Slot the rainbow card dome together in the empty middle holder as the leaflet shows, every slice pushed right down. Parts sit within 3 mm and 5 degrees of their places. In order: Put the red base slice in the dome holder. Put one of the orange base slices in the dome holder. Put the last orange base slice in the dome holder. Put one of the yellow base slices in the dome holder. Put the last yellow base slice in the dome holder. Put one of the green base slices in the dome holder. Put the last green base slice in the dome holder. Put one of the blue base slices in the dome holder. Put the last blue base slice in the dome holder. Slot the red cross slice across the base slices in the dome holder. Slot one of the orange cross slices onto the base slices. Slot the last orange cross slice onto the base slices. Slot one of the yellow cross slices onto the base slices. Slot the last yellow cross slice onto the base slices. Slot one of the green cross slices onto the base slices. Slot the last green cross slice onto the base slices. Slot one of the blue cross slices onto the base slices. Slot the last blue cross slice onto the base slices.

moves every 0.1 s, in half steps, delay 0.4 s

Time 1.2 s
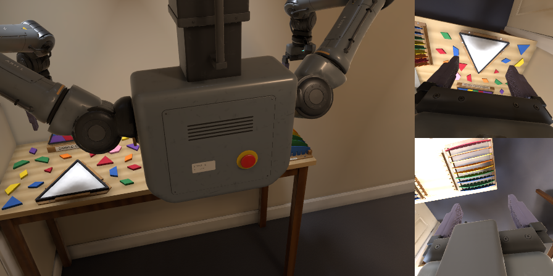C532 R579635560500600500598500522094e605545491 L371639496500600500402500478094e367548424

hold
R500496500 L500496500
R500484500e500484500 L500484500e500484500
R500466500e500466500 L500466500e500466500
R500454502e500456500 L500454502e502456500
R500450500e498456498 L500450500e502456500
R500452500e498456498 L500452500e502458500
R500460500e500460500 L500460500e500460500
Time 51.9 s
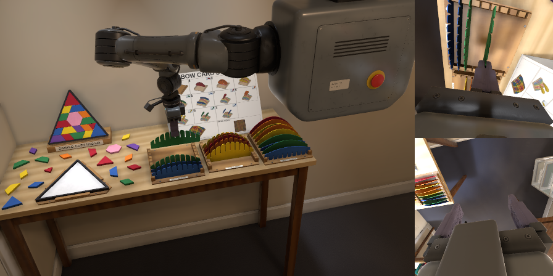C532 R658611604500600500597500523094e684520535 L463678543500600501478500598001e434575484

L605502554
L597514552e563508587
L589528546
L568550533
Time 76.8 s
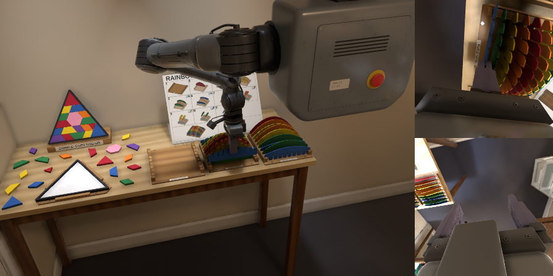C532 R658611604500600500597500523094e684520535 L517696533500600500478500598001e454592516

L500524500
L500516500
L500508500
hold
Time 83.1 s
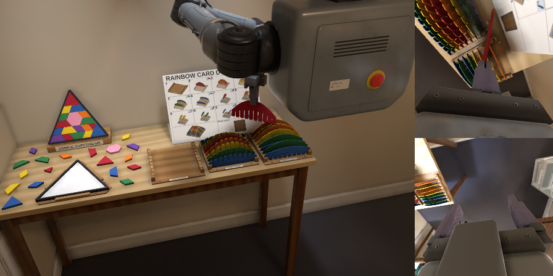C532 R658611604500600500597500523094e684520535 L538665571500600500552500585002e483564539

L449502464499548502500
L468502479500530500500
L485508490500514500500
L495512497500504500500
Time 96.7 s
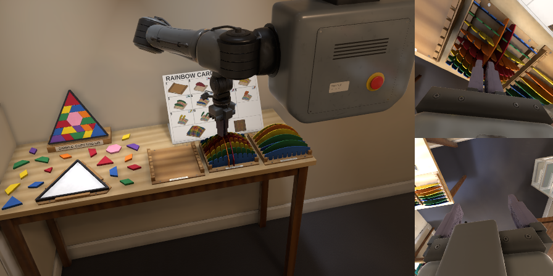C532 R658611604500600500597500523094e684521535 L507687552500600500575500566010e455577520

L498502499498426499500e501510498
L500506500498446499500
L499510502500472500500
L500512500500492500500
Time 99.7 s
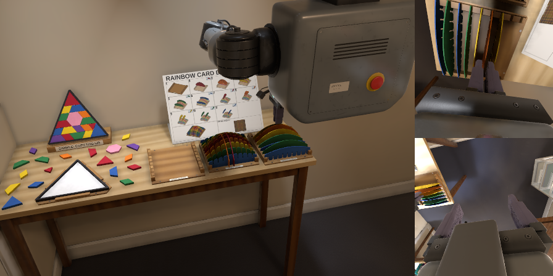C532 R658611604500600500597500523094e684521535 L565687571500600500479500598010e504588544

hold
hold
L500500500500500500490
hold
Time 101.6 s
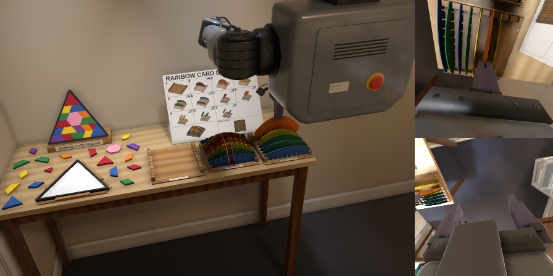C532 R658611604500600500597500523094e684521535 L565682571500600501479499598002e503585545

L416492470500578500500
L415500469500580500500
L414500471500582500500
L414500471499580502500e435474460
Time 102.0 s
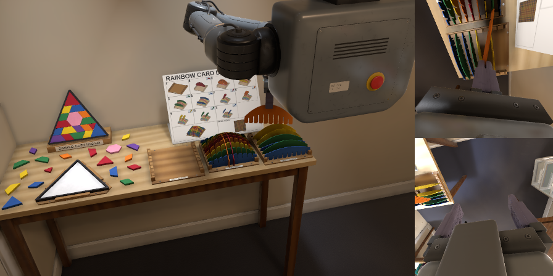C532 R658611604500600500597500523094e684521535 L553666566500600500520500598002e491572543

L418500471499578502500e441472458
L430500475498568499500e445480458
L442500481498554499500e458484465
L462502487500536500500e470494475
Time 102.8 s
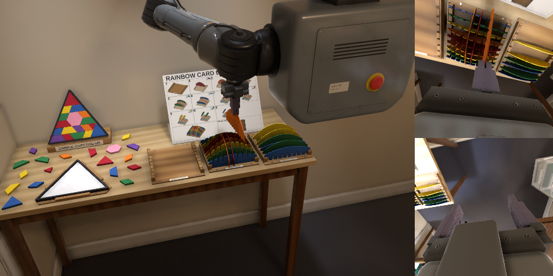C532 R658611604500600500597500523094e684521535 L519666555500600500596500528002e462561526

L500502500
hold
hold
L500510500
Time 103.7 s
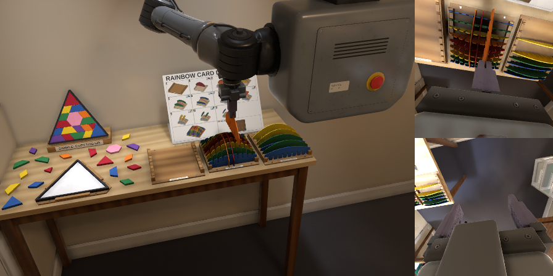C532 R658611604500600500597500523094e684521535 L517669554500600500598500522002e461563525

L500548500
L500542500
L500528500e508512506
L500514500
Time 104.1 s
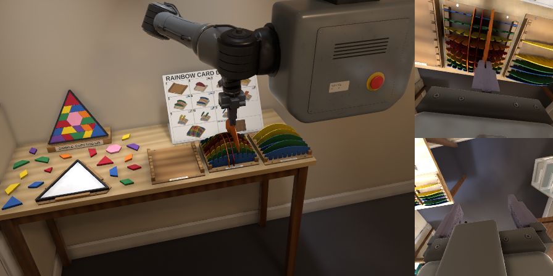C532 R658611604500600500597500523094e684521535 L517678554500600500598500522002e462569527

hold
hold
hold
L502500501500500500510
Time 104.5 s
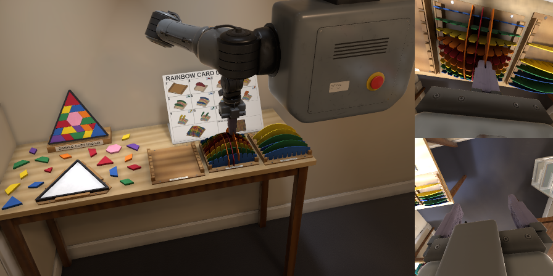C532 R658611604500600500597500523094e684521535 L517687554500600500598500522002e463575528

L500500500500500500507
L500500500
hold
hold
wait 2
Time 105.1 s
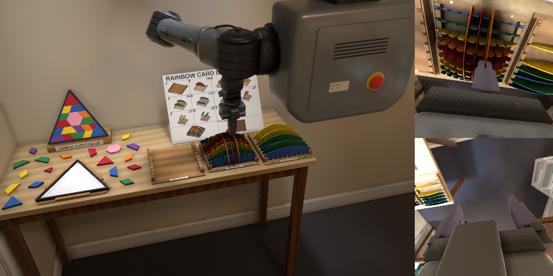C532 R658611604500600500597500523094e684521535 L517688554500600500598500522002e464575528

hold
L500498500
L500494500500492500503
L500494500500468500500
L500496500500442500500
L501500498500422500500
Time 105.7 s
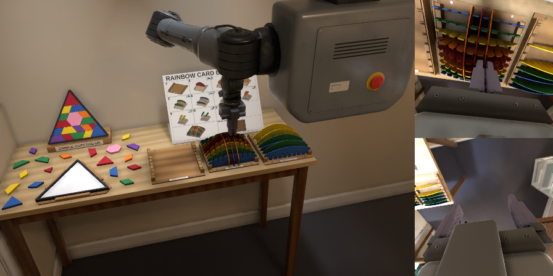C532 R658611604500600500597500523094e684521535 L517688554500600500598500522007e464575528

L500500500500410500500e496516495
L502500501500406500500
L502500501500404500500
L500500500498404499500
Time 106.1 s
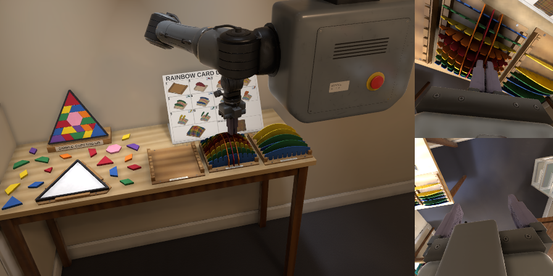C532 R658611604500600500597500523094e684521535 L517687554500600500586500552007e462576527

L500500500498408499500e495518493
L502502501500426500500
L502506501500448500500
L500510500500472500500
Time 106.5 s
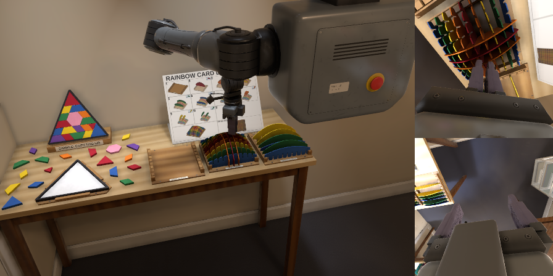C532 R658611604500600500597500523094e684521535 L518687554500600500530500595010e461580526

L500512500500490500500
L500510500
hold
L500504500
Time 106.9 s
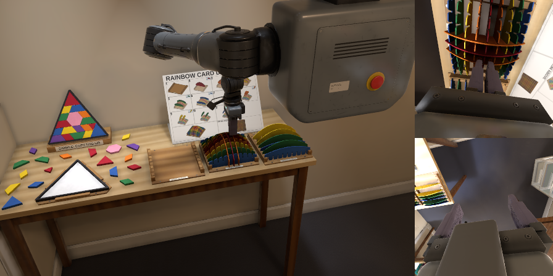C532 R658611604500600500597500523094e684521535 L518688554500600500480500598010e460584524

hold
hold
hold
L500490500
L500476500
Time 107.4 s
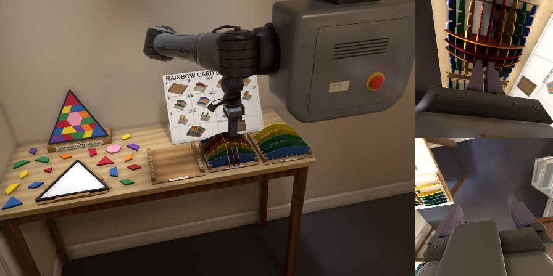C532 R658611604500600500597500523094e684521535 L518689554500600500478500598010e460585524

L500468500
L504470502
L522482509e521484520
L547494522e542496535
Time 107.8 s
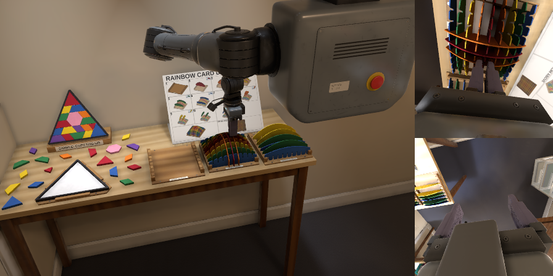C532 R658611604500600500597500523094e684521535 L518687554500600500478500598010e460585524

L577500538e570506552
L601500548
L615500553
L616500554
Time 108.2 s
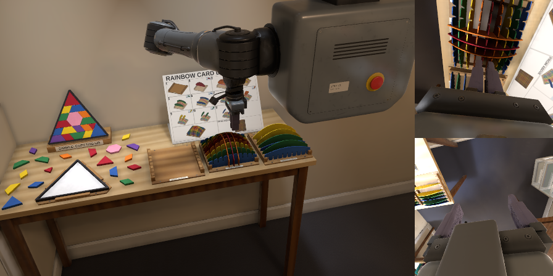C532 R658611604500600500597500523094e684521535 L520682555500600500478500598010e461581526

L609500550
L596502545
L570514534
L545528521e559514508
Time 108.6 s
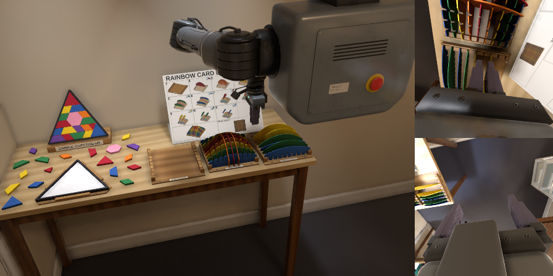C532 R658611604500600500597500523094e684522535 L544683567500600500478500598010e480584538

L520544510e535516502
L505554503e519526498
L500542500e508524497
L500520500e504516497
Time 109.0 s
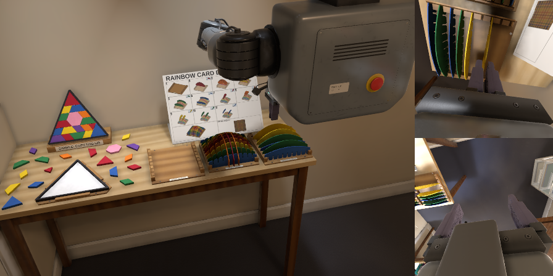C532 R658611604500600500597500523094e684522535 L563685575500600500478501598010e501587544

L499508502
hold
hold
hold
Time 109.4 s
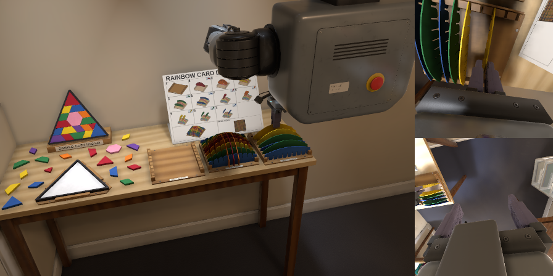C532 R658611604500600500597500523094e684521535 L564694576500600500478500598010e507591544

L500500500500500500490
L500500500
hold
hold
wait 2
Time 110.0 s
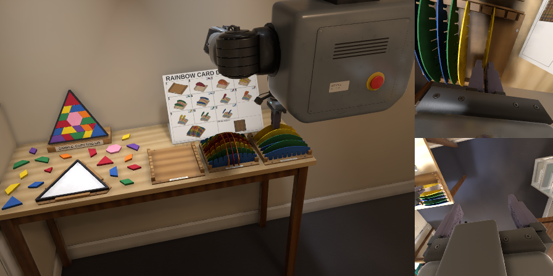C532 R658611604500600500597500523094e684521535 L564695576500600500478500598010e507592544

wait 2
L500490500
L498478499
L498450499
L496424498499502502500
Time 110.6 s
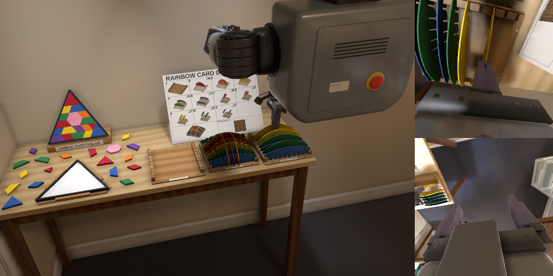C532 R658611604500600500597500523094e684521535 L564695576500600500478500598002e507592544

L483412493497512501500e470436502
L466414487498526499500e457418500
Re500504500 L437428474500546500500e434420488
L411452463499564502500e411438476
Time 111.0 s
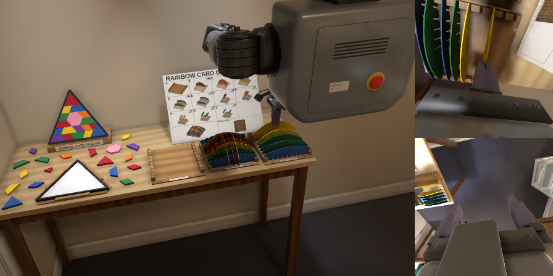C532 R658611604500600500597500523094e684521535 L564689576501600501478500598002e505589544

L396474457497574501500e405454466
L392492456497580501500e402464458
L391500455500580500500e404472450
L391502455500580500500e406482442
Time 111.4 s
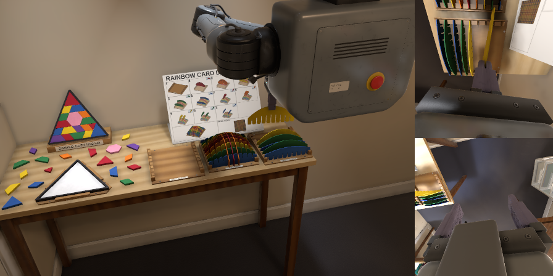C532 R658611604500600500597500523094e684521535 L556671573500600501499499600002e495573544

L391500455500580500500e408486434
L394500456500578500500
L408500464500568500500
L428502469499556502500
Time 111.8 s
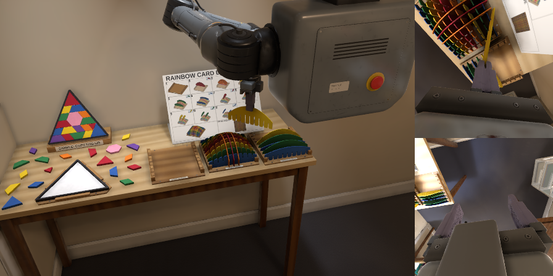C532 R658611604500600500597500523094e684521535 L533667563500600500555500583002e474565535

L452510480499536502500
L473518491500520500500
L488520496
L496518498500502500500
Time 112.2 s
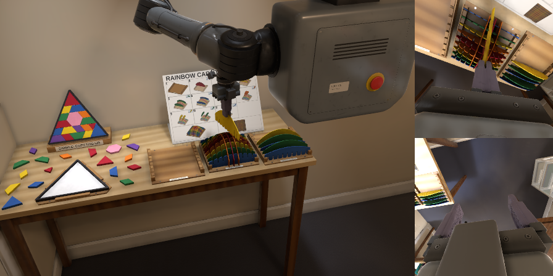C532 R658611604500600500597500523094e684521535 L510667554500600500592500540002e455562520

hold
L502504501
hold
hold
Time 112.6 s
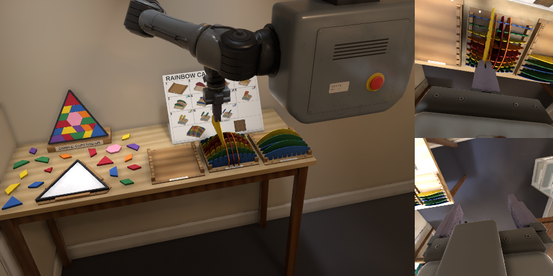C532 R658611604500600500597500523094e684521535 L503670551500600500598500522002e451563515

L500506500
L500516500
L500530500
L500540500e500538504
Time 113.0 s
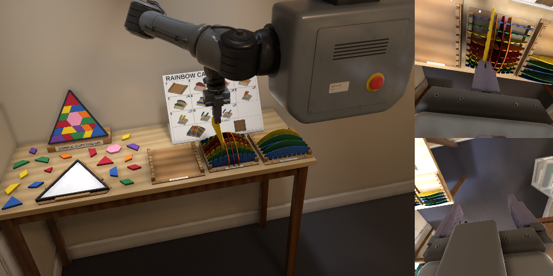C532 R658611604500600500597500523094e684521535 L503672551500600500598500522002e451564515

L500544500e500542504
L500544500
L502542501
L501538498
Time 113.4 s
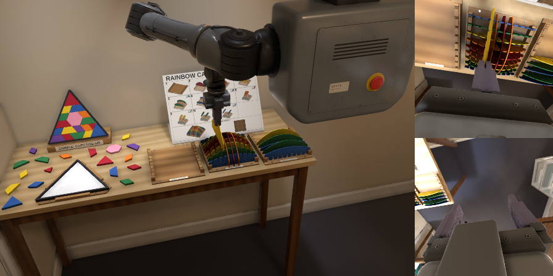C532 R658611604500600500597500523094e684521535 L503676551500600500598500522002e452566516

L500522500
L499510502
L500504500
L500502500
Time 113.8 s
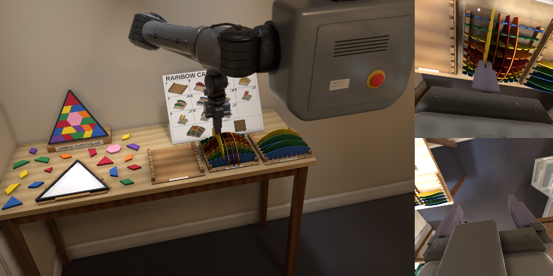C532 R658611604500600500597500523094e684520536 L503686551500600500598500522002e452574518

hold
hold
hold
L500500500500500500510
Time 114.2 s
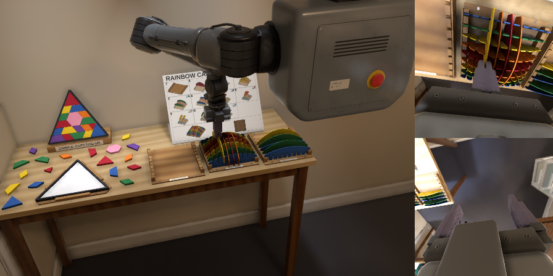C532 R658611604500600500597500523094e684521535 L503689551500600500598500522002e453576518

L500500500500500500507
hold
hold
hold
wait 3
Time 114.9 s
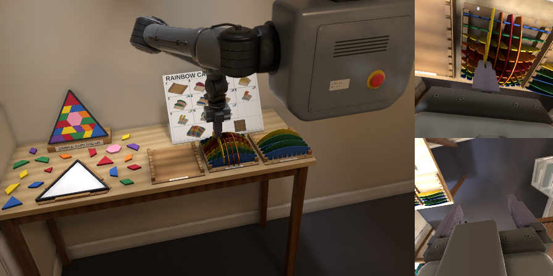C532 R658611604500600500597500523094e684521535 L503689551500600500598500522005e453576518

hold
L500496500500498500500
L498492499500492500503
L498490499500468500500
L500494500500442500500
L500498500500424500500
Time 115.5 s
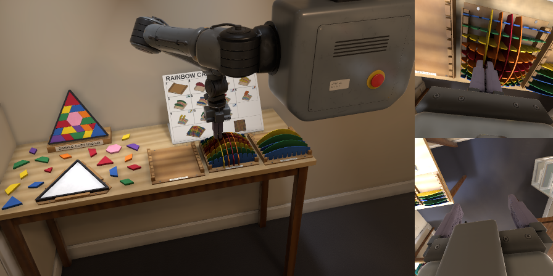C532 R658611604500600500597500523094e684521535 L503689551500600500598500522007e453576518

L498500499500410500500e495512493
L498500499500404500500
L500500500500404500500
L500500500500404500500
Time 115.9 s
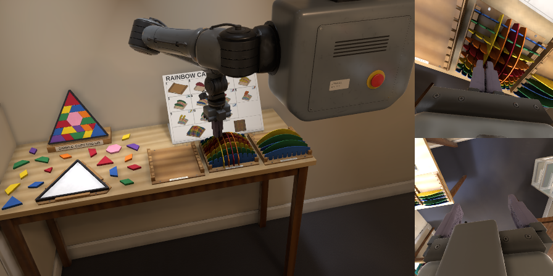C532 R658611604500600500597500523094e684521535 L503687551500600500586500551010e452577517

L500500500500408500500e497512494
L498504499500426500500
L499508502500446500500
L500514500500472500500
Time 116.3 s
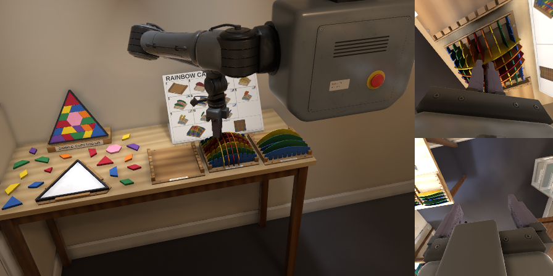C532 R658611604500600500597500523094e684521535 L502687551500600500530500595010e450580515

L500518500500492500500
L500516500
L500508500
hold
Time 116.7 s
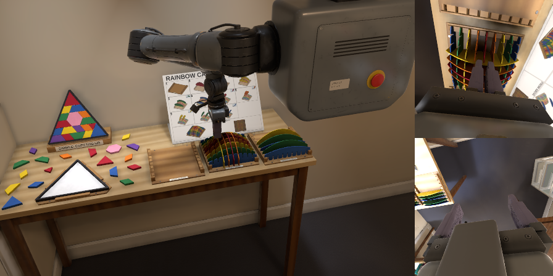C532 R658611604500600500597500523094e684520536 L502688551500600500480500598010e450583513

hold
L500490500
L500476500
L502454501
L508440502
